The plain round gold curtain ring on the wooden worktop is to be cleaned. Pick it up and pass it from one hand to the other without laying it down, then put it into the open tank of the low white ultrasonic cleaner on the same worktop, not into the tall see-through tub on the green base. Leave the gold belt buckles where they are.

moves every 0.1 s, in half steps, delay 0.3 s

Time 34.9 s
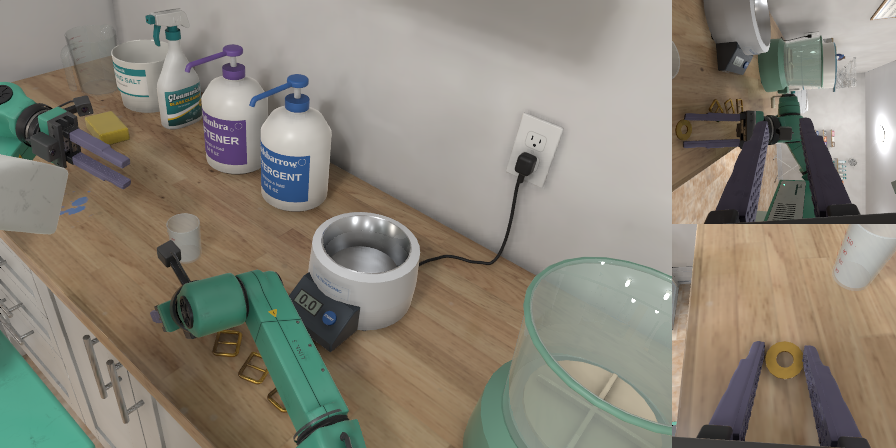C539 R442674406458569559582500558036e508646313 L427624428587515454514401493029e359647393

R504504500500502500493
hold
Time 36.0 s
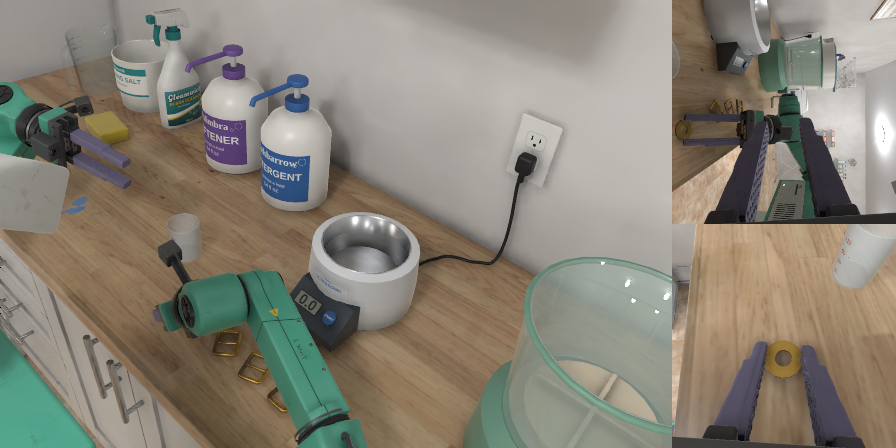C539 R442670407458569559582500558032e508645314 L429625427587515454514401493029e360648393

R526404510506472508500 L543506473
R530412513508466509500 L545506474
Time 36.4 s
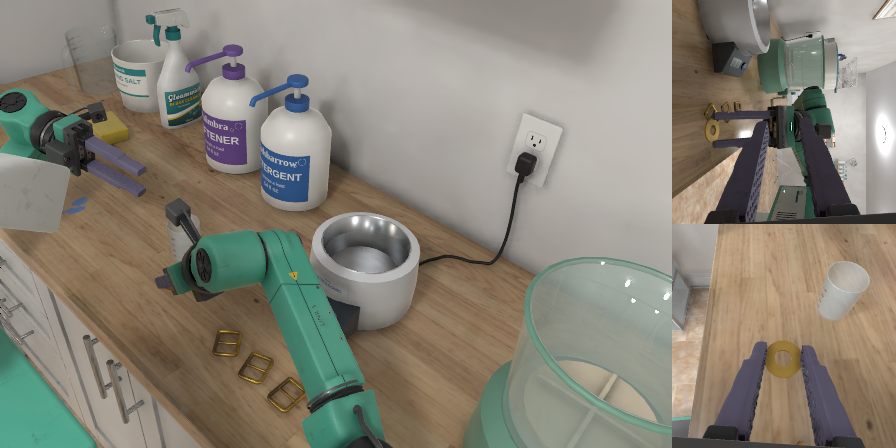C539 R446652409450567555574501567032e509637318 L435626423587515453514401493029e361651391

R527432512508470508500 L527504482
R518446507507478506500 L520502485
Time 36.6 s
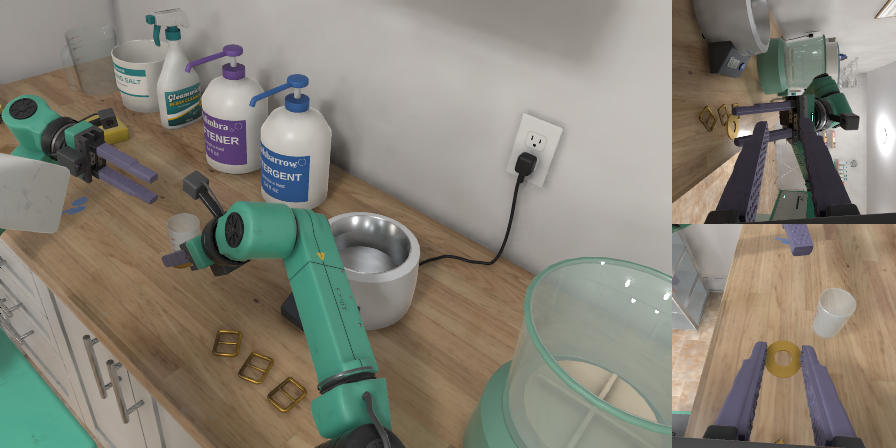C539 R450640411438562548562501578032e508635321 L442627420587515453514401493029e362652391

R512464503506486504500 L513500490
R506482499503492501500 L506498493
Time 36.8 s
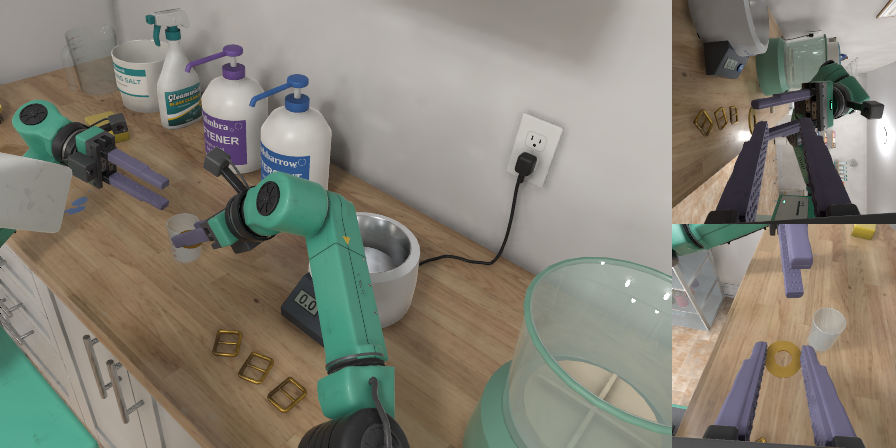C539 R453635412433560543555501584032e507631325 L444627419587515453514401493029e363653391

L502498495
hold
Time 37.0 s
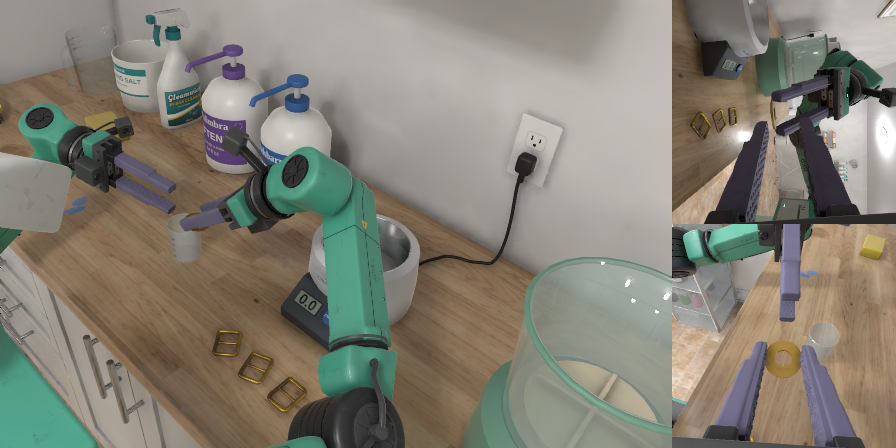C539 R455629413428557539548500588032e505628327 L446628418587515454514401493029e363653390

hold
hold
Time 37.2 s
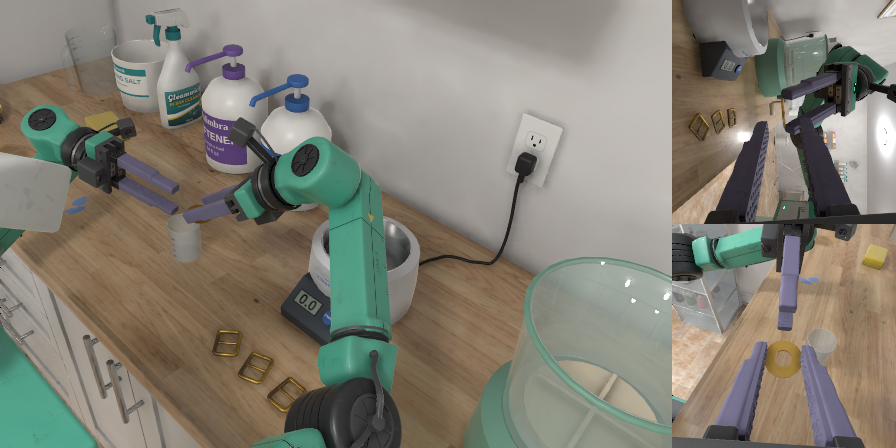C539 R455628413427557538546500589032e505627327 L447628418587515454514401493029e363654390

hold
hold
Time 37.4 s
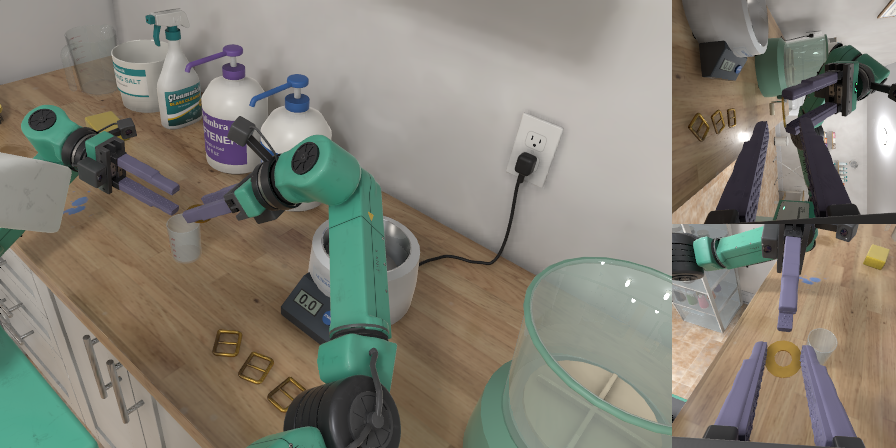C539 R455628413427557538546500589032e505628327 L447628418587515454514401493029e363654390

R500500496
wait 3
L510500489
L522502484500498500495
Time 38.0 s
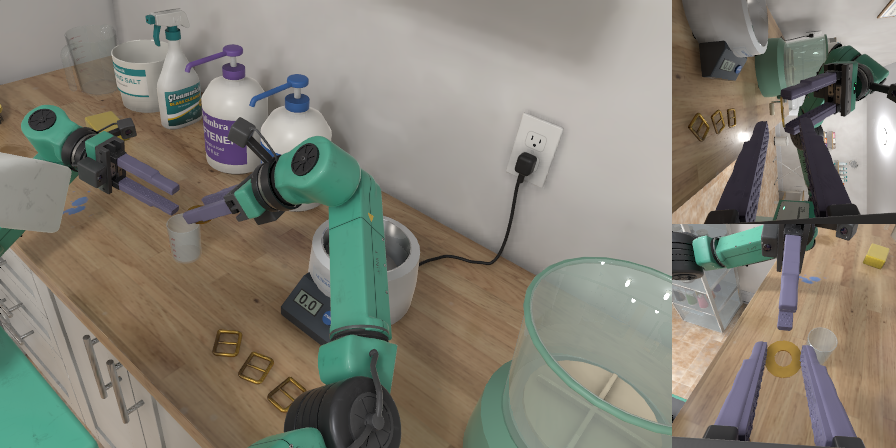C539 R455628413427557538546500589032e505628327 L447628418587515454514401493029e363654390

L529504481
L528504479500500500493
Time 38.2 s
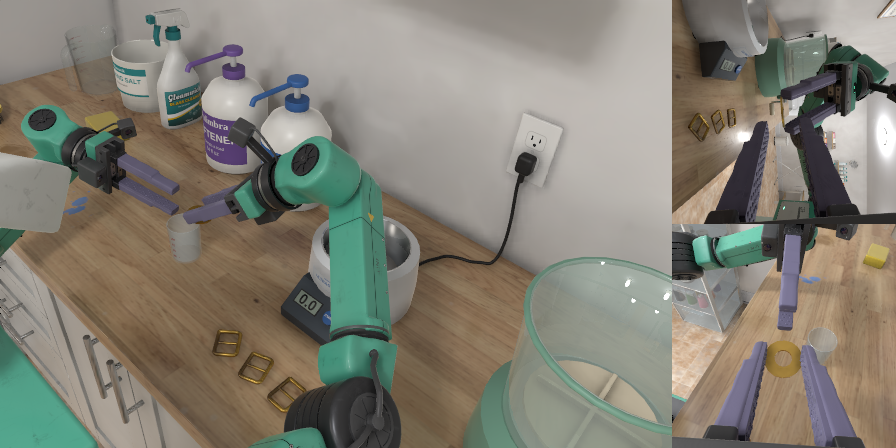C539 R455628413427557538546500589032e505628327 L448628417587515454514401493029e363654390

L525502483
L520502485
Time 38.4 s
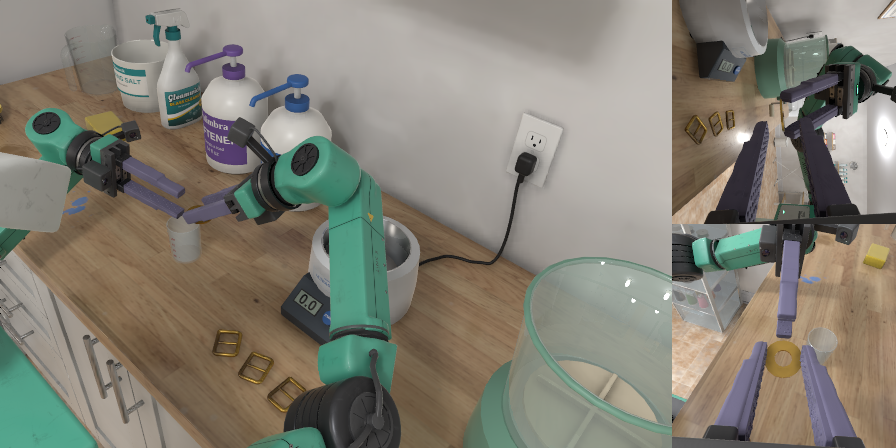C539 R455628413427557538546500589032e505628327 L450629415588515454514401493024e364655390

L511500491
L504500494
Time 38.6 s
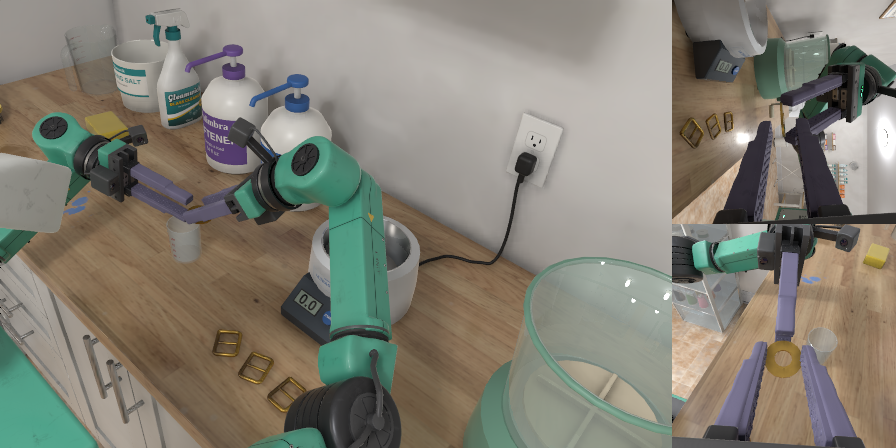C539 R455628413427557538546500589032e505628327 L454629413587515454514401493022e365655390

hold
L498498496500500500478
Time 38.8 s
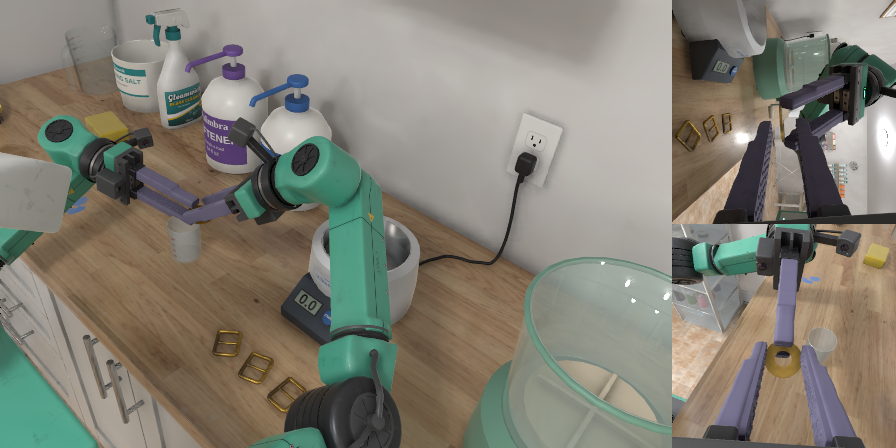C539 R455628413427557538546500589032e505628327 L455629413587515454514401493022e365656390

hold
hold
hold
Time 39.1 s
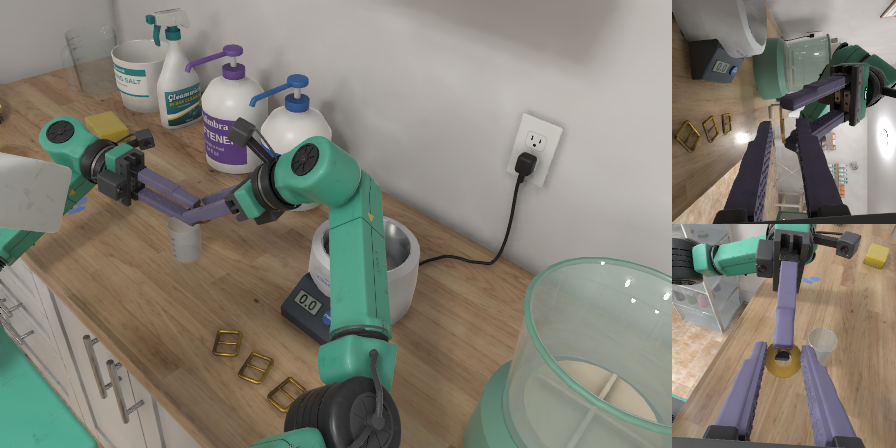C539 R455628413427557538546500589032e505628327 L455629413587515454514401493022e365656390

L501498497
hold
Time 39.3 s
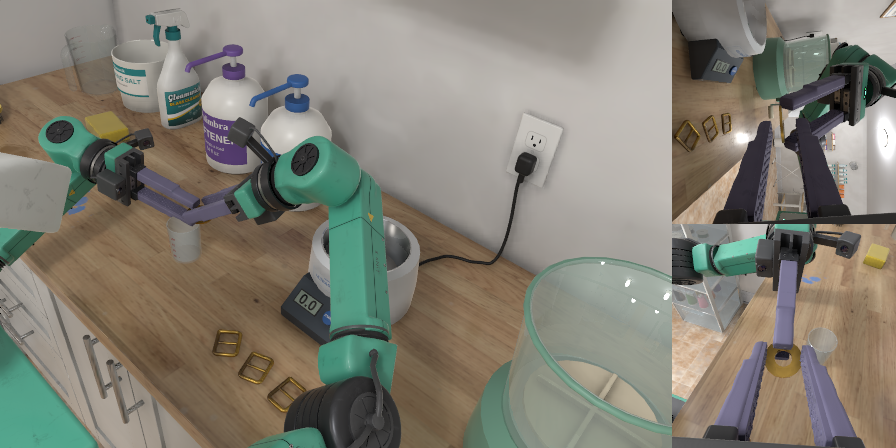C539 R455628413427557538546500589032e505628327 L455629413587515454514401493002e365656390

hold
R500500496500500500518
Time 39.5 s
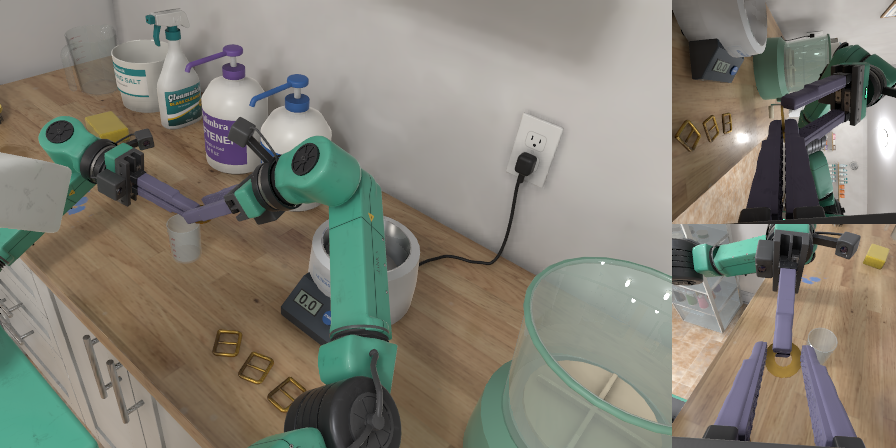C539 R455628413427557538546500589032e505628327 L455629413587515454514401493002e365656390

hold
hold
hold
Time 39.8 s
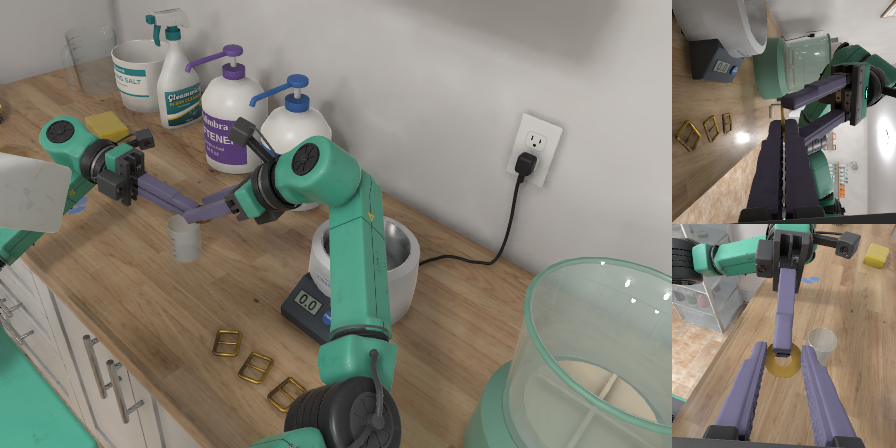C539 R455628413427557538547500589039e505628327 L455629413587515454514401493002e365656390

R508490492500500500503 L490496502e503504501
R524478485 L472494512
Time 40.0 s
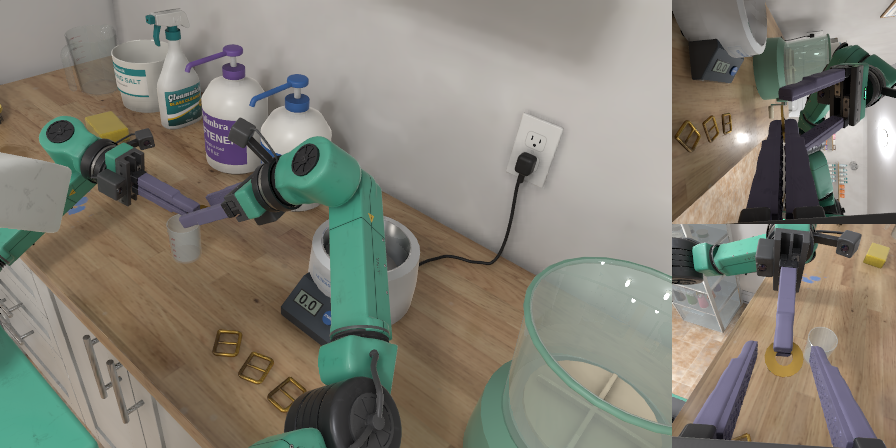C539 R455629413427557538547500589050e505628327 L455629413587515454514401493002e365656390

R542464476500500500505 L488496518504496509500
R556454467 L535500515509492520500
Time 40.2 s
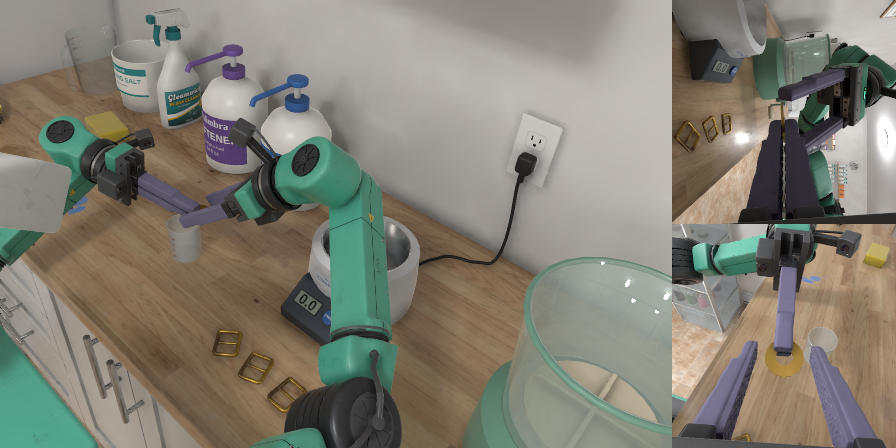C539 R456627413428558538547500589053e505628327 L453629414587515454513401493002e365656390

R557454467 L576506509510490528500
R545464474 L593508508512488532500
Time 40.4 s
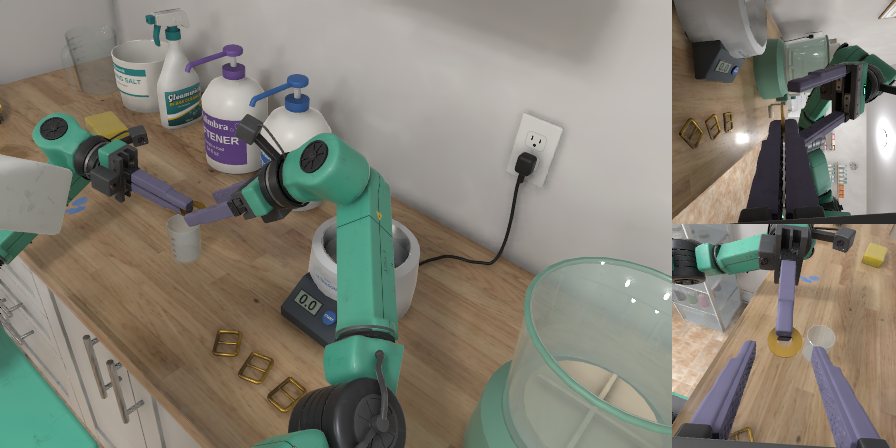C539 R460625411428558538547500588058e507626326 L452629416588518455516402493002e365654391

R528478484 L595508509512486532500
L593508508512484532500e572460545
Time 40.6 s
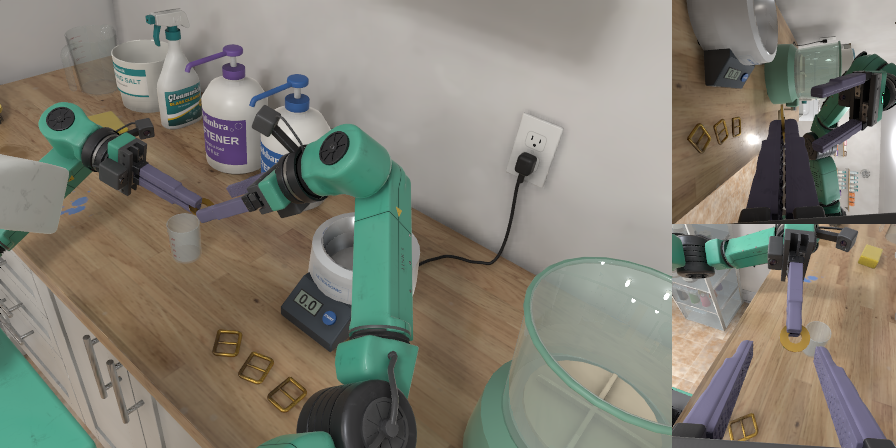C539 R466619407428557538547500588058e510624324 L460629417586528458526404490002e367650396

R498498494500500500503 L593508508512486532500
L595506507513486531500
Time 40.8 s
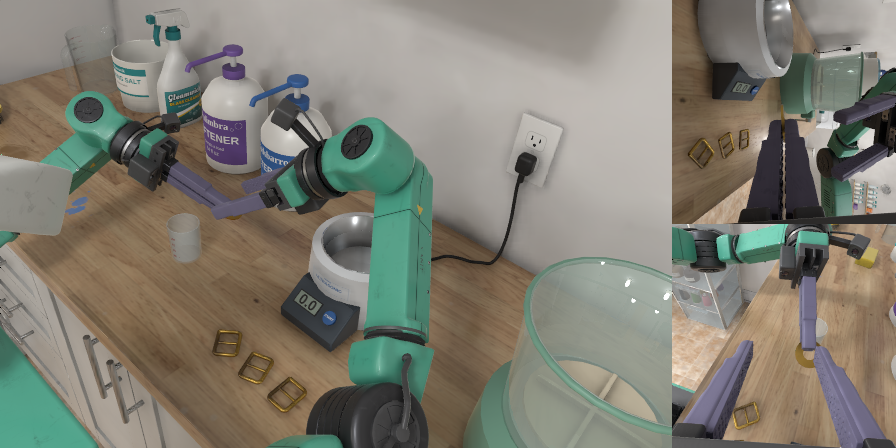C539 R470617406427557538547500588058e511622323 L473631419583543465542410487002e372644402

L596506505513486531500
L596506505514486533500
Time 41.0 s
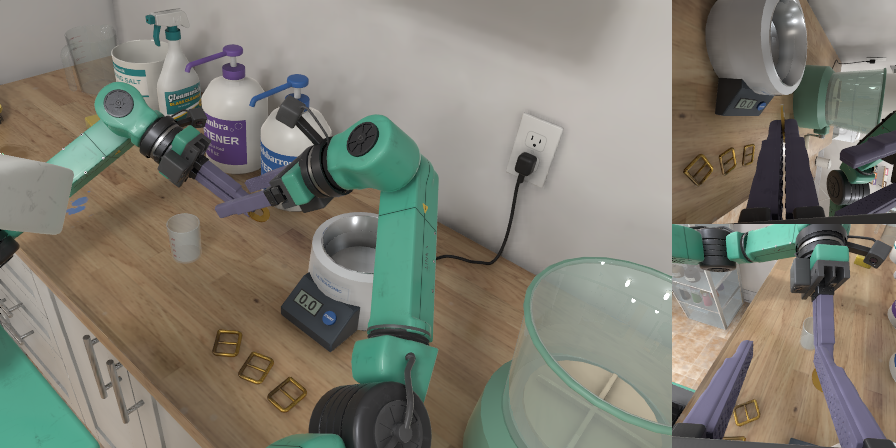C539 R469617406428557538547500588058e511622323 L480632420580552469550415486002e381640406

L594506505512486532500
L587504506513488529500
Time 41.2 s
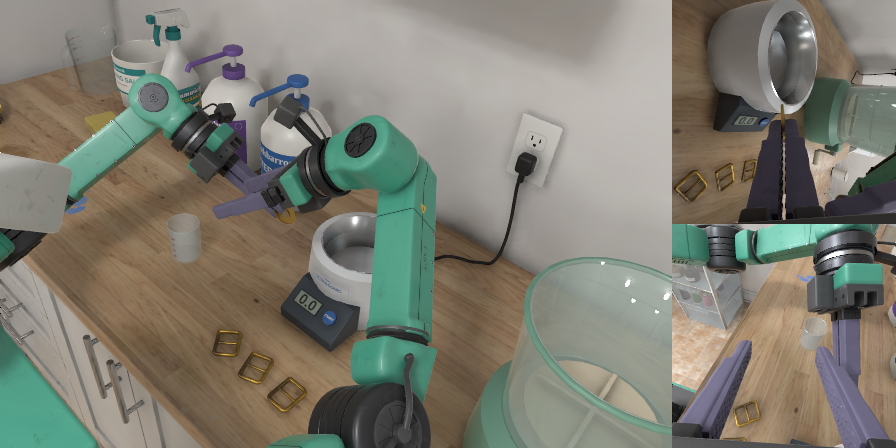C539 R469617406428557538547500588061e511622323 L490633421574562475560422485002e392635409

L571502502513490525500
L550502500510492518500
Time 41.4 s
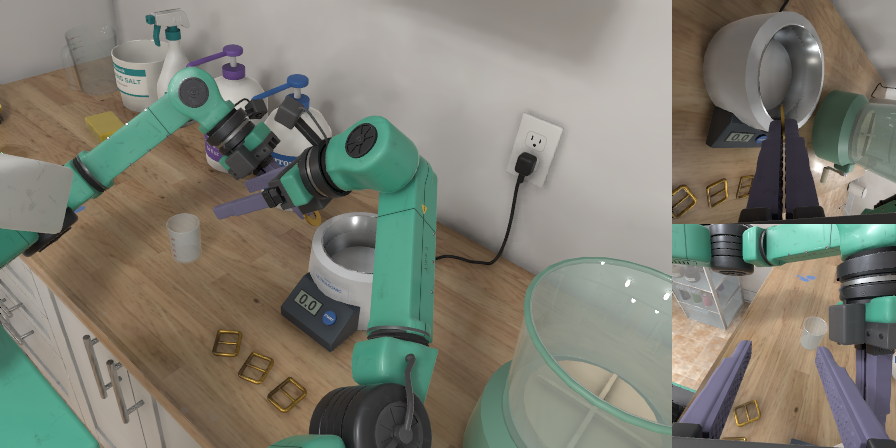C539 R470617406427557538547500588061e511622322 L503634422565574482572433485002e403628409

L530500498504494509500
L512498497502498504500
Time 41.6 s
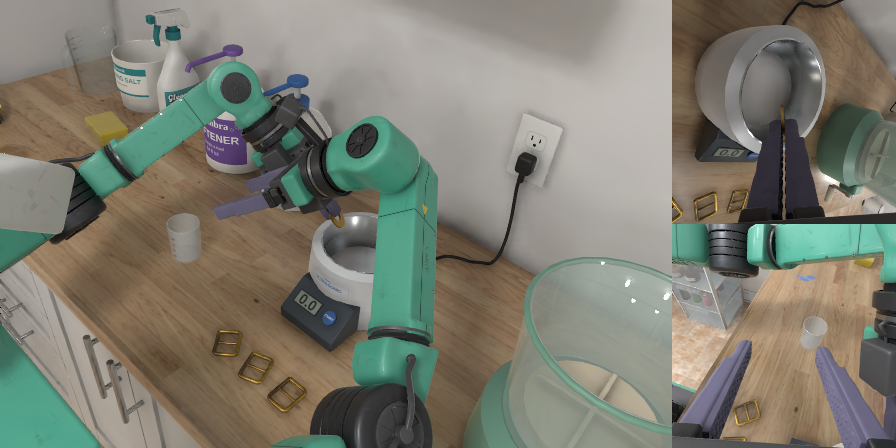C539 R470617406427557538547500588061e511622322 L510634422558580487579440484002e413621408

R497498499
hold
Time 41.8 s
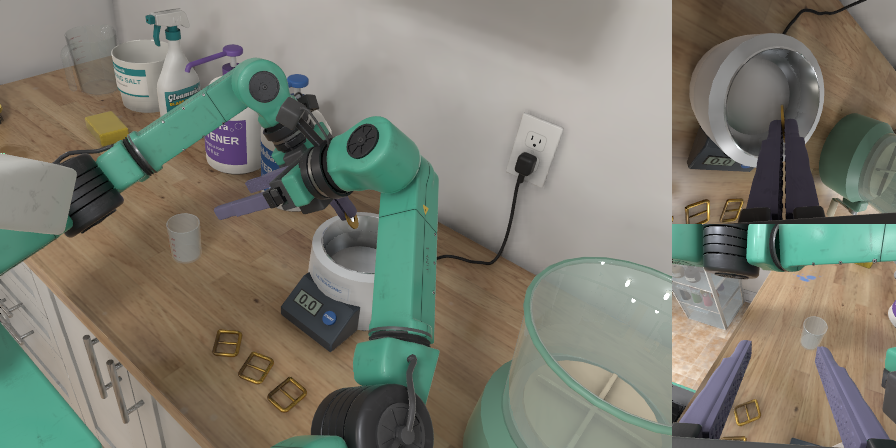C539 R470617405427557538547500588061e511622322 L513635422556582489581443485002e418618406

hold
hold
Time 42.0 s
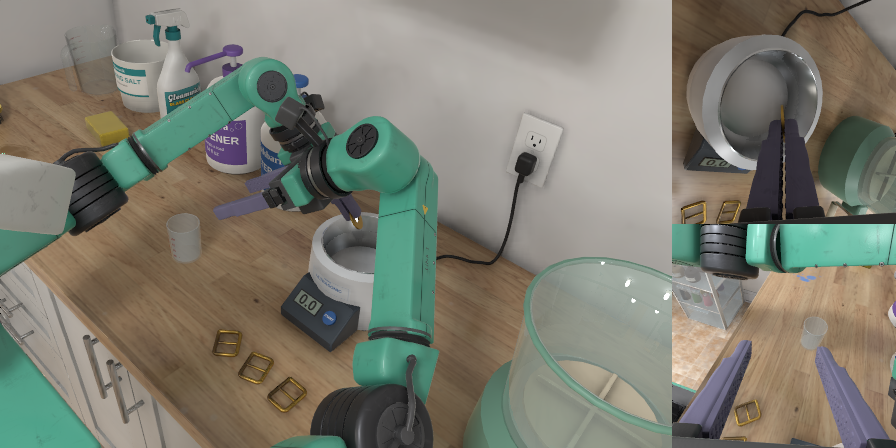C539 R469617406427557538547500588061e511622322 L513635423556582489581443485002e419618406

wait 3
L505518496
L515542496
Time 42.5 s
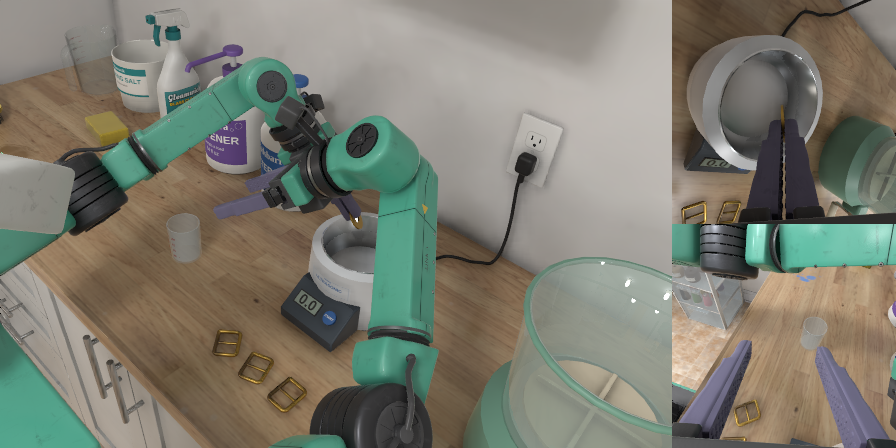C539 R470617406427557538547500588061e511622323 L513635423556582489581443485002e419618406

L526562495
R499498498 L528570494
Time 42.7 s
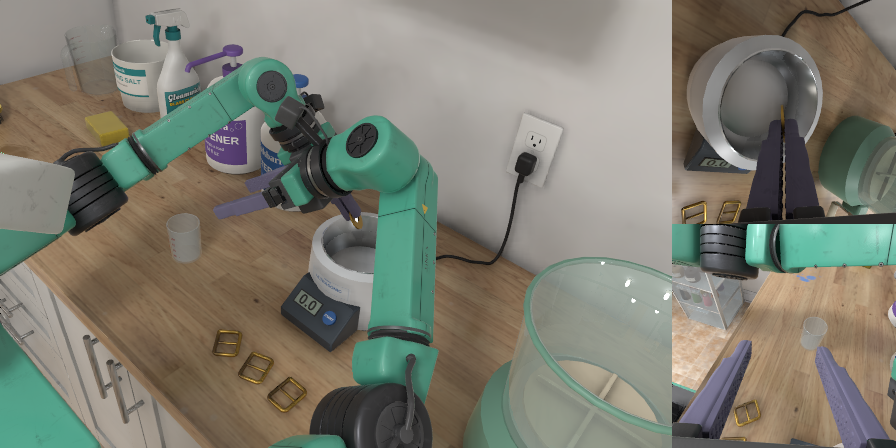C539 R469617406427557538547500588061e511622323 L513636422556582489581443485002e419618405

L524562494
L517548495
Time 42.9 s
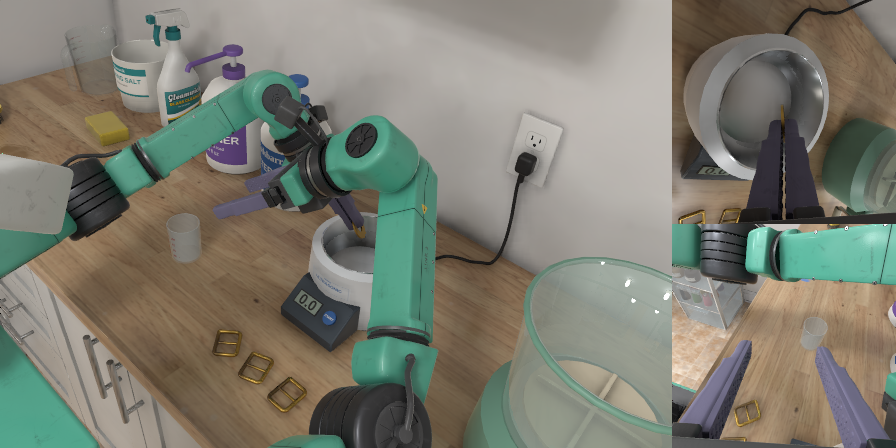C539 R469617406427557538547500588061e511622323 L517645422556582489581443485002e420621405

L510536493
L507528495
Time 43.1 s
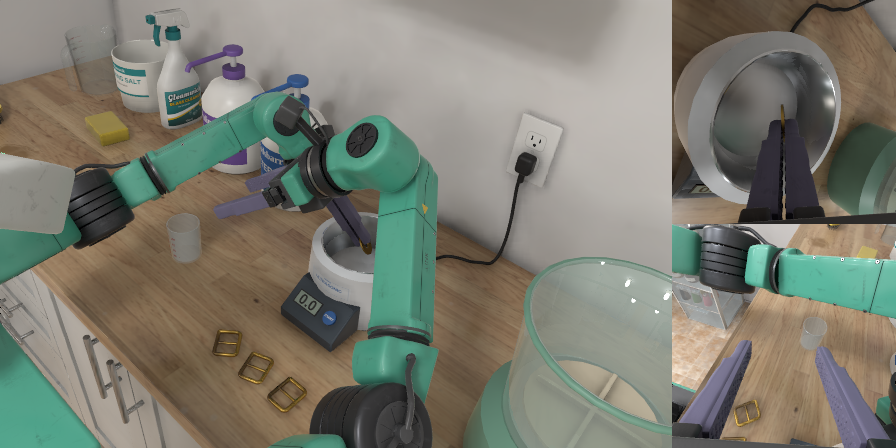C539 R470617406427557538547500588061e511622323 L519652422556582489581443485002e421624404

L503514497
hold
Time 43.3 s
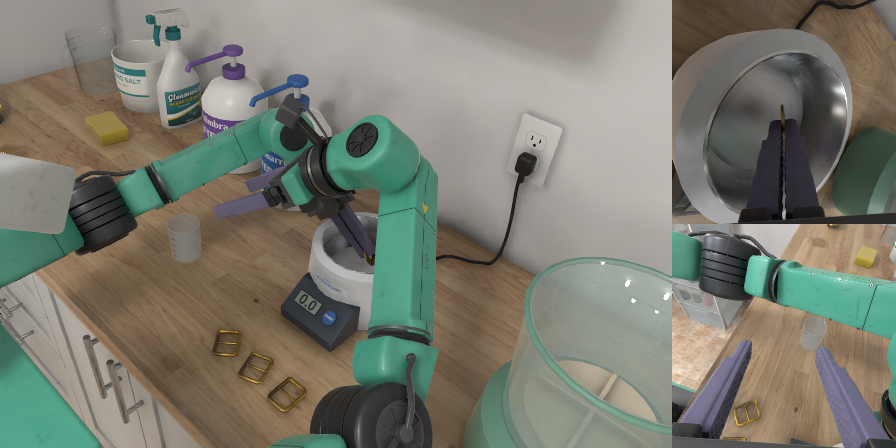C539 R469617406427557538547500588061e511622323 L520655422556582489581443485002e422626403

hold
hold
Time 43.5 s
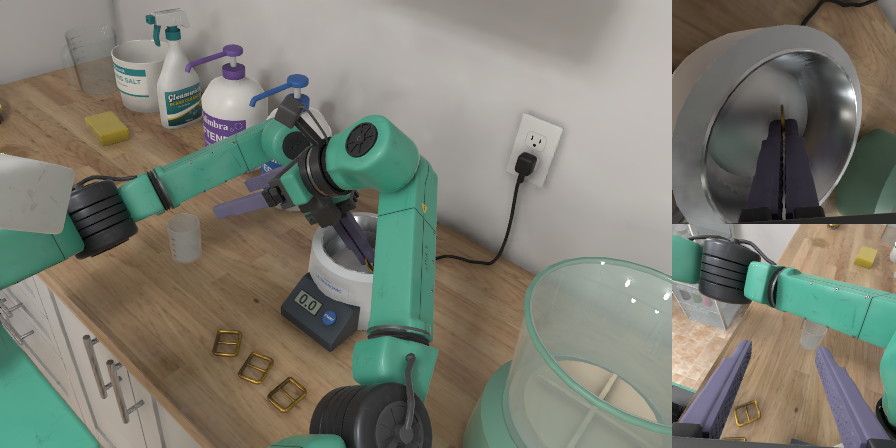C539 R469617406427557538547500588061e511622323 L521657421556582489581443485002e422626403

L497500499
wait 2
L497500499500500500513
hold
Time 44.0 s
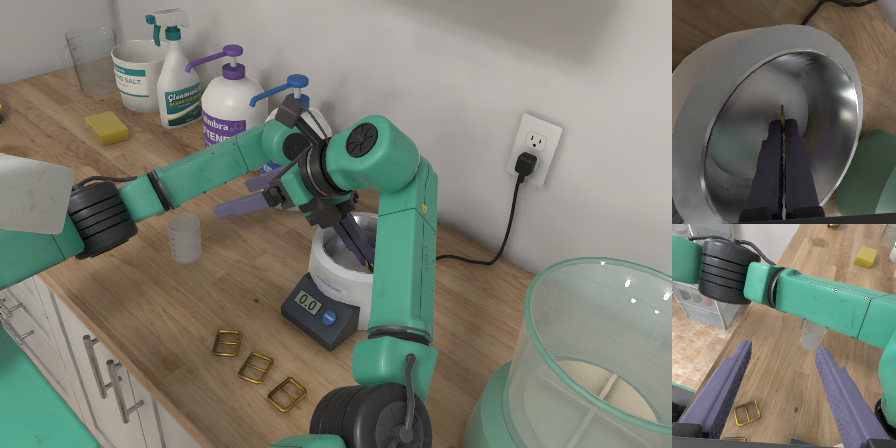C539 R469617406427557538547500588061e511622323 L521657421556582489580442485002e422626403

hold
hold
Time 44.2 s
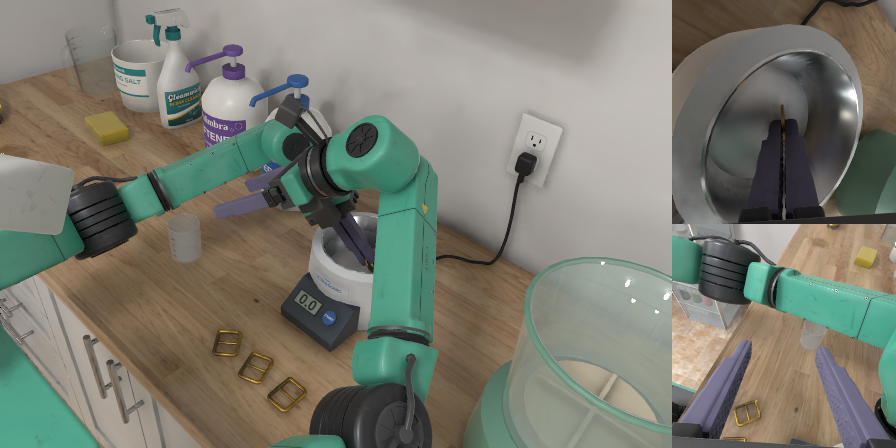C539 R469617406427557538547500588061e511622323 L521657421557582489580442485003e422627403

L492494497
L482488499
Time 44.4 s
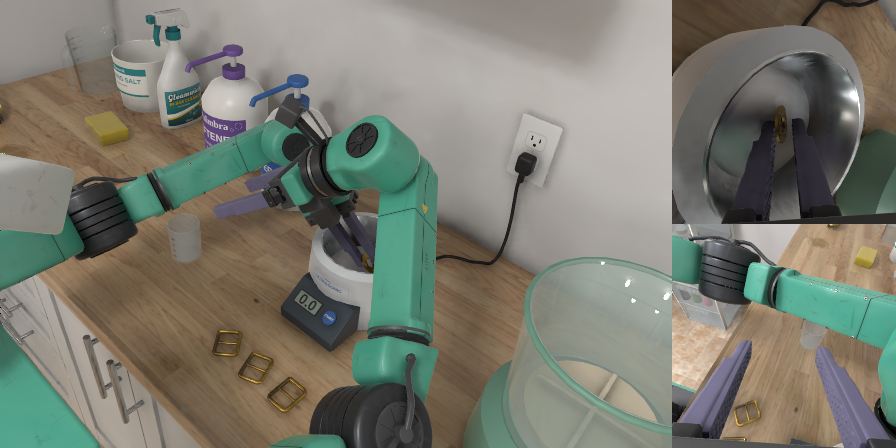C539 R470617406427557538547500588061e511622323 L521657422556582489580442485015e422627403

L477474501
L477450501
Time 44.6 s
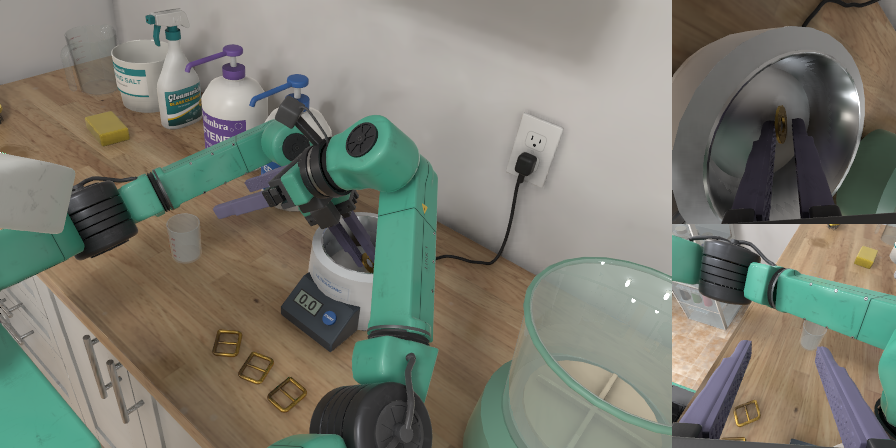C539 R470617406427557538547500588061e511622323 L520657422556582489580442485015e421627403

L477428501500500500503
L478412501
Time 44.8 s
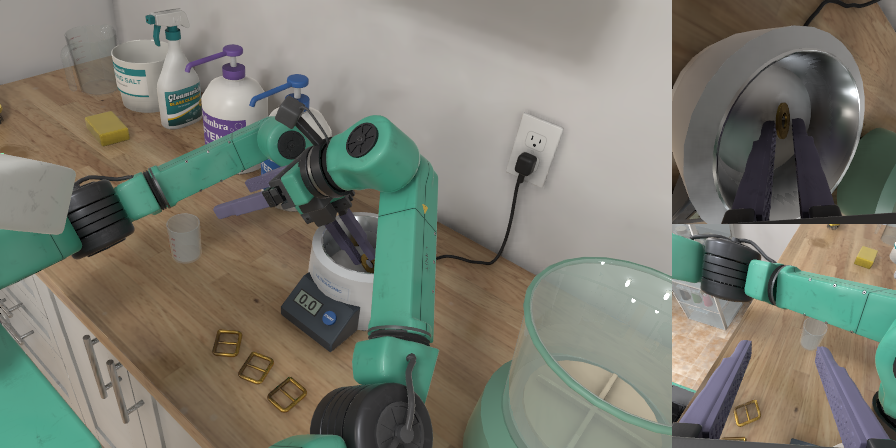C539 R469617406427557538547500588061e511622323 L517653422557582489580442485015e419627404

L475408502501500502523
L470414502
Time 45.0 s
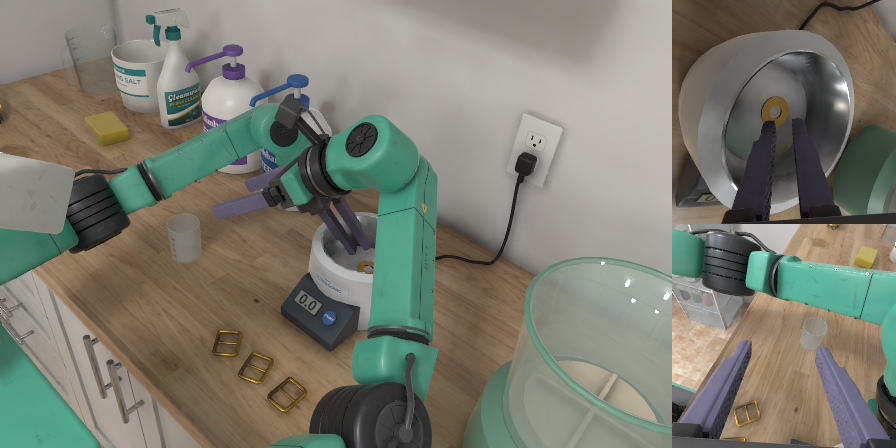C539 R469617406427557538547500588061e511622323 L516647423557582489580442485015e418624405

L470430502500500500512
L477450501
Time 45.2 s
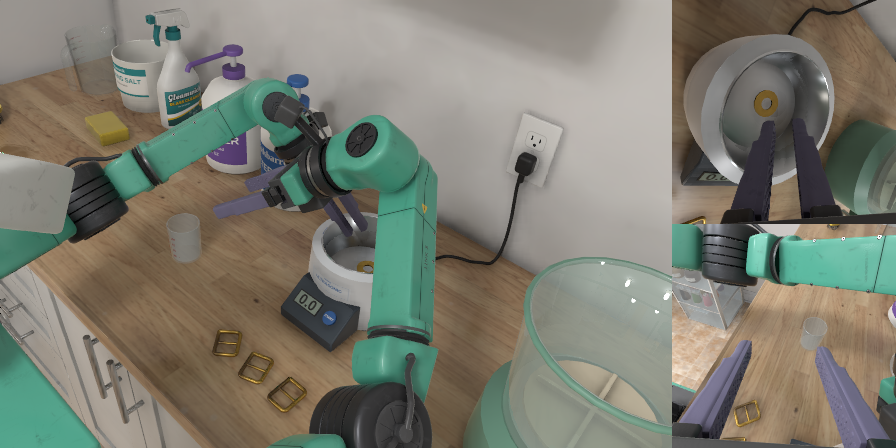C539 R469617406427557538547500588061e511622323 L513637423556582489581443485038e418619406

L485470500
hold
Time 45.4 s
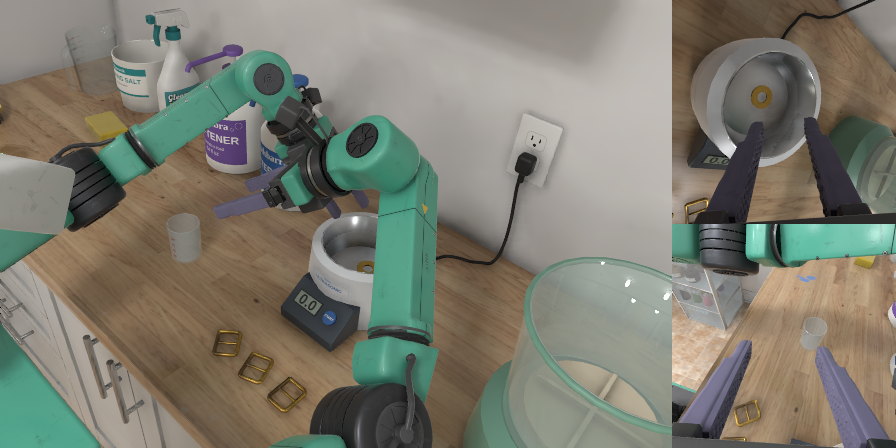C539 R469617406427557538547500588061e511622323 L510629424556582489581443485050e417615406

hold
hold
